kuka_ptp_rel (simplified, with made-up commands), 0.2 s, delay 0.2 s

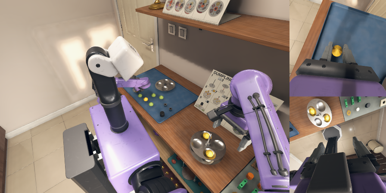R joints 152 54 67 112 0 -131 103, 369 -209 397, 0 0 -100, 0 -100 0, 94. L joints 137 104 23 105 -5 115 81, 334 647 30, -17 70 -70, 97 24 0, 34. Torso joints 766. Base. Camera 22 -379 863, 27 71 -66, 90 -43 -10

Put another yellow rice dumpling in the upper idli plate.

R: PTP_REL {A1 0.05, A2 0.08, A3 -0.01, A4 0.07, A5 0.02, A6 -0.03, A7 0.02}
L: PTP_REL {A1 -2.49, A2 0.94, A3 5.15, A4 1.63, A5 -1.70, A6 3.12, A7 -3.67}
L: GRIP(29.0)
